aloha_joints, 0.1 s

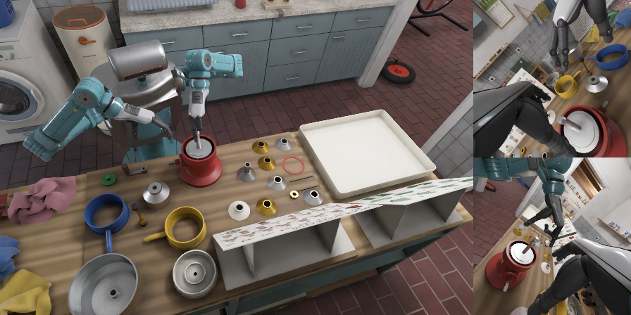R joints 140 39 -63 90 105 -86 13, 558 -121 1095, 11 13 -99, 64 75 17, 96, tips 15 -12 123, 21 106 124, 4 106 125. L joints 144 18 -72 77 96 -90 31, 589 29 1072, -1 -1 -100, -83 56 0, 70, tips 15 11 123, 16 -105 124, 6 -44 80. Torso joints 61. Base. Camera 1196 -289 1767, -47 40 -79, 60 80 4
[2.514, 0.323, -1.256, 1.338, 1.668, -1.572, 0.537, 0.73, 0.015, 0.011, 0.123, 0.016, -0.105, 0.124, 0.006, -0.044, 0.080, 2.439, 0.682, -1.095, 1.579, 1.836, -1.493, 0.228, 1.00, 0.015, -0.012, 0.123, 0.021, 0.106, 0.124, 0.004, 0.106, 0.125, 0.061, 0.000, 0.000, 0.000]

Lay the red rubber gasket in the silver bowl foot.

[2.514, 0.322, -1.256, 1.338, 1.668, -1.572, 0.537, 0.74, 0.015, 0.013, 0.123, 0.016, -0.106, 0.124, 0.006, -0.043, 0.075, 2.439, 0.682, -1.095, 1.579, 1.836, -1.493, 0.228, 1.00, 0.015, -0.012, 0.123, 0.021, 0.106, 0.124, 0.004, 0.106, 0.125, 0.061, 0.000, 0.000, 0.000]
